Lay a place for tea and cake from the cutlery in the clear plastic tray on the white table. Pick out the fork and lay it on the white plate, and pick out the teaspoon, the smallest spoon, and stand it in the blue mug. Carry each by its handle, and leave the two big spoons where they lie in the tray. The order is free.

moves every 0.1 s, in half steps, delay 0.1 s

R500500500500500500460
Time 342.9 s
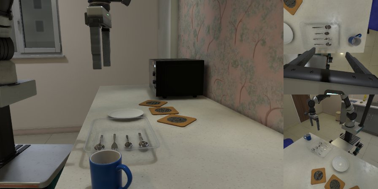C511 R468511429500600500494500400128e390415462

R502506504500494500460
R502516510500486500460
R502530518500476500460
R502542524500466500460
R504550528500458500468
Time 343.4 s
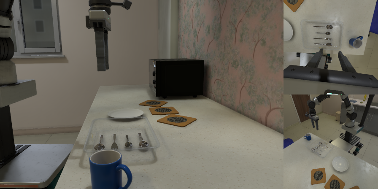C511 R468515431500600500506500400045e391415462

R504556531500454500500
R504556534500454500500
R504556534500454500500
R504556534500454500500
R505556532500454500500
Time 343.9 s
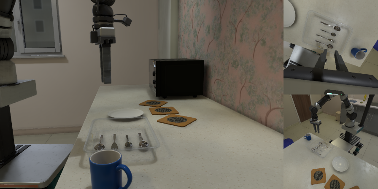C511 R469526438500600500539500408032e394417461

R504556534500454500500
R504556531500454500500
R504556531501454499500
R505556530501456499500
R504558531500456500500
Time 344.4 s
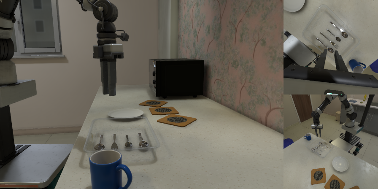C511 R470539445500600500568500426032e398420460

R504558531500454500500
R504558528500454500500
R502558527500454500500
R504558525500454500500
R504560525501454499500
